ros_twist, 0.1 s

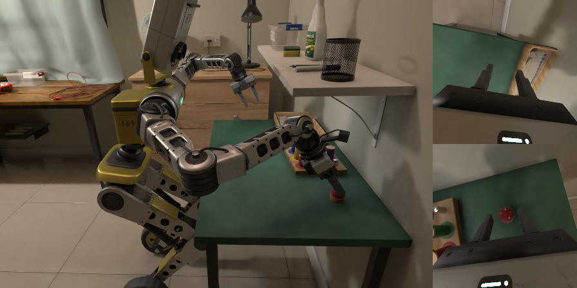R 570 -346 771, 58 -3 -82, -5 -100 0, 53. L 408 294 830, 42 -3 -91, 90 -6 42, 49. Base. Camera 246 -1012 1212, -1 91 -42, 100 0 -3

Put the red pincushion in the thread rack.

right_twist: {linear: {x: 0.025, y: -0.007, z: -0.061}, angular: {x: 0.00, y: 0.00, z: 0.00}}
right_gripper: {position: 0.053}
left_twist: {linear: {x: 0.000, y: 0.000, z: 0.000}, angular: {x: 0.00, y: 0.00, z: 0.00}}
left_gripper: {position: 0.049}
cmd_vel: {linear: {x: 0.000, y: 0.000}, angular: {z: 0.00}}
